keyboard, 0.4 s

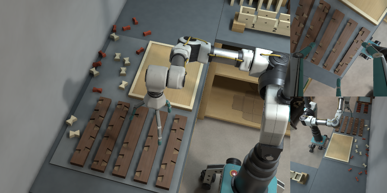R 64 1269 889, 1 100 0, 96 -1 -27, 175, tips 0 -96 200, 83 48 200, -83 48 200. Base. Camera 2259, 2 78 63, 100 -2 0

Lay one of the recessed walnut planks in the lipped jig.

> d4 r2 w10 B -47 -45 0.0
